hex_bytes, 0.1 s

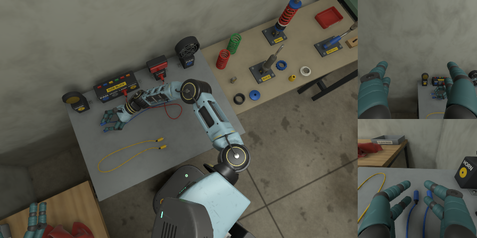R -345 1069 256, -80 39 -45, -49 0 87, 25, tips 19 -21 131, 19 21 131, -19 21 131, -19 -21 131. L -420 619 -97, -38 7 92, 92 -3 39, 112, tips 19 66 131, 19 -66 131, -19 -66 131, -19 66 131. Base. Camera 1127, 0 97 26, 100 0 0

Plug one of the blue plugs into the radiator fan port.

7CB7F0833800800800C58800800800800800800800800800800800800800800800800800800000800800800800800800800800800800800800800800800
